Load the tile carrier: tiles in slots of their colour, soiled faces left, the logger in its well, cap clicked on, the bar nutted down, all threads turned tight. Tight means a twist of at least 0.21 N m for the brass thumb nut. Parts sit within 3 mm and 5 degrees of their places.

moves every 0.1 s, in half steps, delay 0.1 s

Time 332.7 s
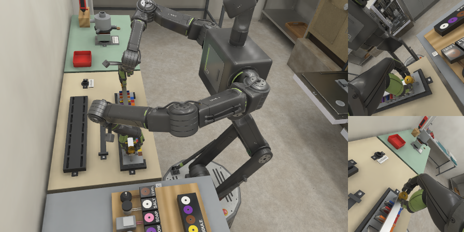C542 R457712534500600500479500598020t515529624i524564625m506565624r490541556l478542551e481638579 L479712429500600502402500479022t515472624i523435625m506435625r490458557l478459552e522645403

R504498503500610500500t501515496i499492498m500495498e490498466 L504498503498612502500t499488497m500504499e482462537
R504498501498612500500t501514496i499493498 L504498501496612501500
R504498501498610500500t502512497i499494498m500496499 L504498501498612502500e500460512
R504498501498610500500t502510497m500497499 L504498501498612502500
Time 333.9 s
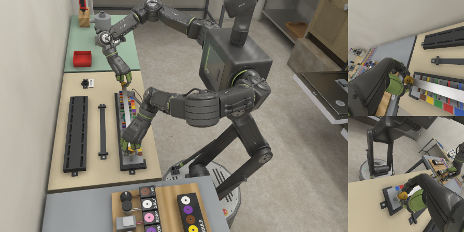C542 R457712534500600500572500431021t515529624i524565626m506566624r490543556l478542551e488643595 L479713430501600500569499573022t514471624i524435625m506434625r490457556l478458551e533627395

R502498500500608502500 L503498496502608502500t500493499l500501501
R502498498498596502500 L502498498500598502500t500491498i499504499m500505498e578536444
R502498498498580502500t501507498 L502498498500582502500t500490498i499505499e561540459
R502498498498560500500t501505499i499496499m500498500e531504529 L502498498502562500500l501499499
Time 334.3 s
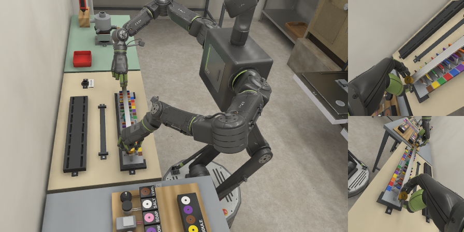C542 R457712535499600500504500400021t516529624i524565626m507566625r490543556l478542551e500642611 L479713429501600500600500505022t514471624i524435625m507434625r490457556l478459552e551633380

R502498498498544500500r500500501 L500498498502544500500t500492498e520508490
R502498500500524500500i499497499l500500501 L500498498500522502500i499504499m500504499
L502498498500506502500t500493498i499503499
Rm500499499r500499501l501499501 Lt500494498m500503499l500501500
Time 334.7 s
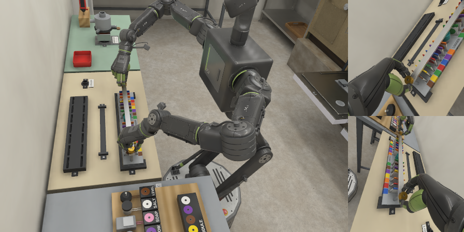C542 R457712534499600500477500403022t516528624i524565626m507566625r490543557l478542552e505642615 L479713429500600500597500478022t514471624i524435625m507434625r490457556l478458551e557636376

Rt501505499 Lt500494499l500501501
Rt501504499i499498499 Lt500496499i500502499m500502499
R502496498t500501500i500499500m500499500r500501500l500501500 L502496500t500498500i500501500m500501500l500499500
Rt500499500i500501500m500501500r500501499l499501500 Lt500501500i500499500m500499500
R502494500500496500500t500497500i500503500m500503500 L502496500500496500500t500503500i500497500m500497500
R502494500500488500500t500495500i500505500m500505500 L502494500500488500500t500505500i500495500m500495500
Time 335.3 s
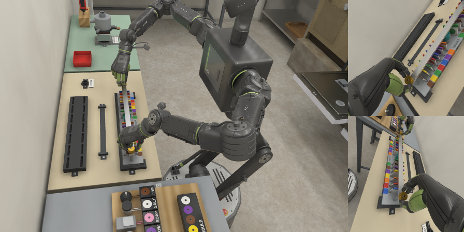C542 R457712534499600500478500403024t515527624i524566626m507566625r490543557l478542552e505641615 L479712429500600500598500478025t515473624i524434625m507433625r490457556l478458551e557636376

R502498500500470500500t500495500i500506500r500500503l500500501 L502496500500472500500t500505500i500495500m500495500r500501502l500500501
R502498500500450500500i500504500m500503501r500498506l501498503 L504498501500450498500r500502506l501503503
R502500500502426500500r500499504l501499503 L502500500500424498500r500501505l501503506
R500500500502404500500r499500503l501497504 L502500500500404500500r500501503l500501504
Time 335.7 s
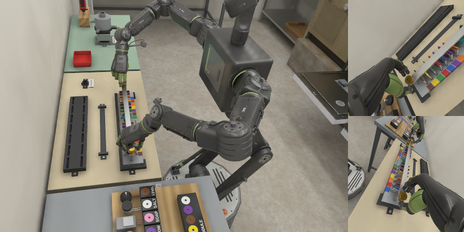C542 R458712535500600500507500400035t515522624i524572626m507571625r490541561l478540554e503643613 L480712429501600500600499507035t515478624i524429625m507428625r490459560l478460553e554637377

R500498498500394500500r500500502l501498503 L500500500500394502500r500500502l500500502e419498547
R502498498500390500500r500500502l501499503 L500498500500390500500r500500502l500500502
R502498498500388502500r500500502 L502498502500388500500r500500502
R502498498500388502500r500500502 L504498503500388500500r500500502
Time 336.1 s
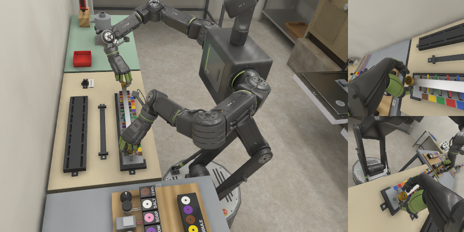C542 R457712534499600499577500436035t515522624i524572626m507572626r490542564l479539558e490645599 L479712429500600501564499577035t515478624i524428625m507428625r490459563l478460557e538638387

R504498499502388500500r500499501l500500501e458492414 L506500501500390498500r500500502l501500501e433502570
R504498501504390501500r500499501 L504500501500390498500l501500501e443472574
R502498500504390503500 L502498498500390498500r500501501e454470568
R502498500502388502500 L502496498500388498500r500501501l500500501e464482558
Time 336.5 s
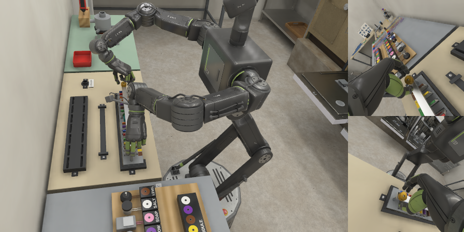C542 R457712534500600499599500515035t515522624i524572626m507572626r490541565l479539559e481644582 L479713429500600501485499599035t515478624i524428625m507428625r490459565l479461559e524638401

R502496498502388502500e489474455 L502496500500388500500e476502540
R502498498502390502500e495464464 L502498500500390500500
R504498499502390500500 L502500498500390500500
R504496499502390500500 L502500498502390500500
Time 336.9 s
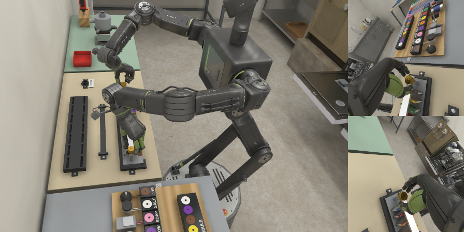C542 R457712534499600500554501584035t515522624i524572626m507572626r490541566l479539559e479638573 L479712430500600501415500553035t515478624i524428625m507428625r490460566l478461560e518638410

R502496498500390500500 L504498499502390500500
R502498500500390500500e512474523 L504498499500392500500
R504498501500390500500 L502498498500390500500e526510460
R504498501500390502500e522490555 L502498498500390500500
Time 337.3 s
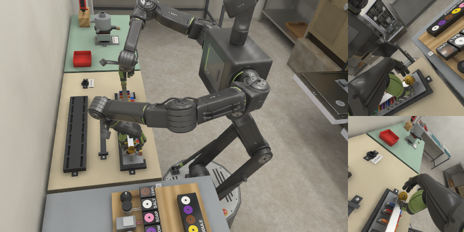C542 R457712534500600500472500596035t515522624i524572626m507572626r490541566l479539559e481633575 L479712430500600501404500472035t515478624i524428625m507428625r490460566l478461560e520644405

R502498500500390502500 L502498498500390500500
R502498500502390500500e536510585 L502498500500390502500
R502498500502390500500e549532601 L502498498500390502500
R502498502500392502500 L504496499502390502500
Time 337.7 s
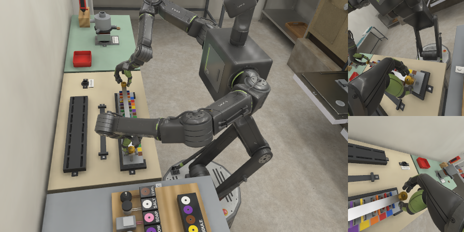C542 R458712534500600501410500543035t515522624i524572626m507572626r490541566l479539559e487632591 L479712429500600500457500410035t515478624i524428625m507428625r490460566l478461560e531643392

R502498502500394502500 L504498501502394502500
R502496502500398502500 L504498501500398502500
R500498502498414502500 L504498501502414502500
R498498502498434500500e538530536 L504496501502434502500
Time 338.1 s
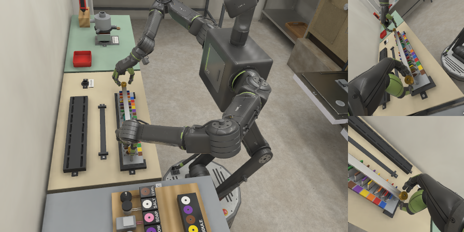C542 R458712534499600501406500466035t515522624i524572626m507572626r490541566l479539559e501638611 L479712429500600500535500406035t515478624i524428625m507428625r490460566l478461560e548639380

R498498502500456500500 L502498500502456500500
R500498502500476502500e512518511 L502498500500476500500
L502498500
R502498502498498500500 L504498501500498500500
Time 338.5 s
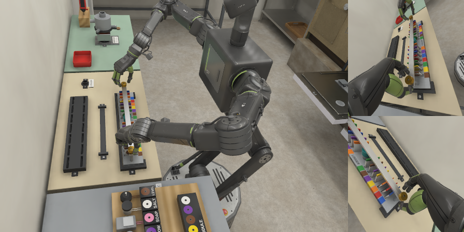C542 R458712534499600501420499440035t515522624i524572626m507572626r490541566l479539559e507642617 L479712429500600500560500420035t515478624i524428625m507428625r490460566l478461560e553634379

hold
hold
R502498500502502500500t500502500i500497500m500497500 L502500500500502500500t500497500i500502500m500503500
R502498500502504500500t500505500i500494500m500494500 L502500500500504500500t500495500i500504500m500505500
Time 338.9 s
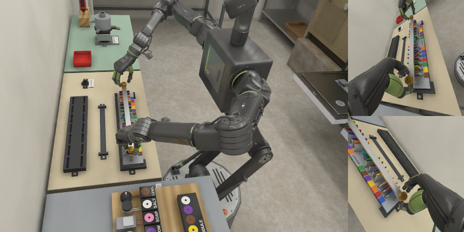C542 R458712535499600500420499440035t515522624i524572626m507572626r490541566l479539559e508643617 L479712429500600501560501420035t515478624i524428625m507428625r490460566l478461560e553634379

R502498498500504500500m500494500 L502498500500506500500t500495500i500504500m500505500
R502498498500504500500t500504500i500495500 Lt500495500i500504500m500505500
R502498500500504500500t500501500i500499500 L504498499500504500500t501497499i500501500m500502499
R502498500500508500500t500505499i499497499m500496498 L504498499500508500500t501488497i499505499m499505498r500499498l500500498
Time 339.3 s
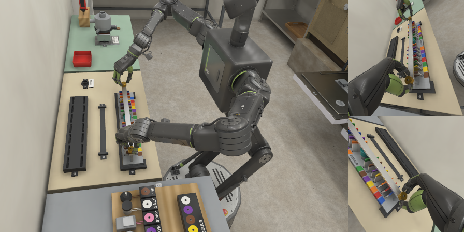C542 R457712534499600501418499443025t516527624i524566626m507566626r490541566l479539559e507643617 L479712429500600501558501418025t515473625i524433625m507434625r490460566l478461560e553634379

R504498501500520500500t500511497i499494498m499493497r500500497l500501498 L504498501500520500500t502484495i499507498m499507497r500500497l501500497
R504498499500534500500t501513496i499493498m499492497l501500497 L502498500500534500500t501487496r500500497
R502498498500554500500r500500497l501501497 L502498500500554500500m500508497r500500497l501499498
R502498500500572500500t502512497i499492498m500491497r500500497l501501497 L502498500500572500500t500489497r500500497l501500498
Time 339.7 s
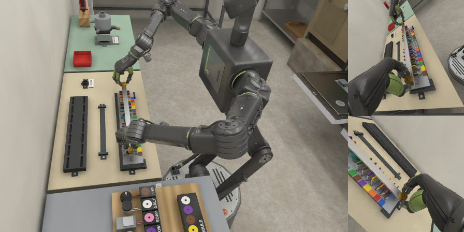C542 R458712534499600501408500461020t515529623i524565625m506565625r490541563l479539557e506643616 L479712429500600501540500408020t516470623i524434625m506435625r490460563l479461557e552637379

R502500500500590498500t502513497 L502500500498590500500m500507498r500500497l500500498
R502500498498604498500r500500497l500500498 L502500502498604502500t499489497r500500497l500500498
R502500500500610500500l500500498e427492404 L504500503500610500500t499490497i499505499l500500498
R502500500500612500500t503511497i499494498m500493498r500501497l500500498 L504500501500610500500t499488497r500499497l500499498
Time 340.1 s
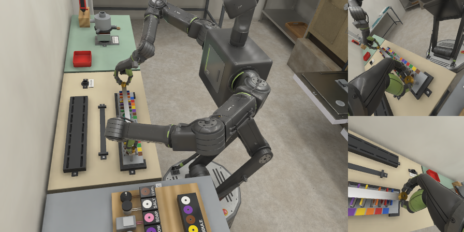C542 R457712534500600500405500530020t514529624i524564625m506564625r490541560l479540554e494642603 L479712429499600500470500405020t516470624i524435625m506435625r490460560l479460554e539643386

R504500501500612498500t503509498i499495499m500494498l500501498e449496408 L504500501498610500500t499486496i499505499l500499498
R504500501500612498500t503508498i499496499m500495498r500501498e460480413 L504500503498612500500t499485496i499506499m500507498
R502500500500610498500t502507498i499496499l500501499e470464413 L504500503498612500500t499486496r499499499l500499499
R502500500500612498500t501506499i499497499m500496499r499501499l500501499e479474429 L504500503498612500500t499487497i499505499m501505498l500499499
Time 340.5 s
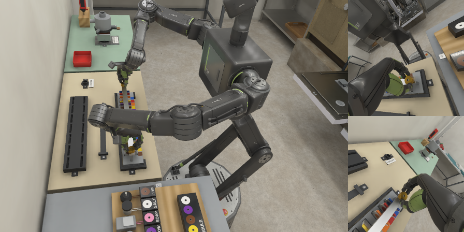C542 R457712534500600500459500591021t515528624i524564625m506564625r490542557l479541552e482640584 L479712429500600501409500459020t516471624i523436625m506436625r490459557l479459552e524645400

R502498500500612500500m500497499e486488446 L506500501498612500500t498488497i500504499r500499499
R502500500500612500500t502508498i499496499m500496499 L504500503498612502500t498490498i500503499m500503499r500499499e486468532
R502500500498612500500r500501499 L504500503498612502500t497491498i500502499r500498499e490452529
R502500500498610500500 L504500501498612502500t497493498m500503499
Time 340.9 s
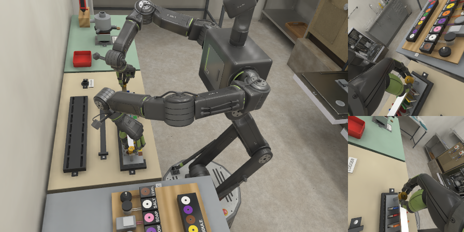C542 R457712534500600500542500591021t515528624i524564625m506565625r490542556l478542551e479637573 L479712430500600502409499541021t516471624i524435625m506436625r490458556l478458551e518641409

R502500502498610500500e501518515 L504500501498612500500t497494498i499502499m500503499
R502500502500610500500 L504500501498612500500r500500501
R502500502500612500500t501509498 L504500499500612502500
R502500502498612502500 L504498499500612502500t498490498i499505499m500505498e535480456
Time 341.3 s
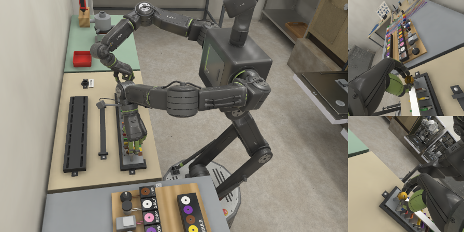C542 R457712534500600500595500530021t515528624i524564625m507564625r490543556l478542551e480641576 L479713430501600501470500595021t515471624i524434625m506435625r490457556l478458551e520632409

R502500502498610502500t502509498 L504498499500612502500t498488497i499506499m500506498
R502498502500610502500 L504500499500610502500t499487497m500507498r500500499
R502500502500610500500 L504500499500612500500t499488497m500506498
R502500502498610500500 L504500499502612500500t499490497i500504499m500505498e577514421
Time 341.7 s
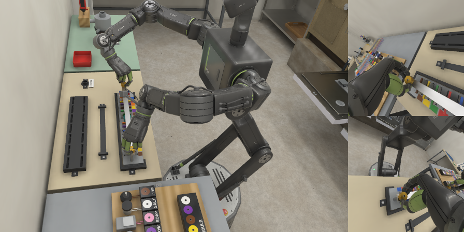C542 R457712534499600501586501449021t515528624i524564625m507565625r490543556l478542551e485643591 L479713430501600500551500586020t514470624i523435625m506435625r490457556l478458551e529628398

R502500502498612502500 L504500499502612500500t499492498i500503499m500504498e588532417
R502500502500610502500 L504500499502610502500t499494498
R502498502500596502500t503507498 L504498499502598502500t499495499i499502500m500503499e578534446
R502498500498580502500 L502498498500582502500t499494498e561538459
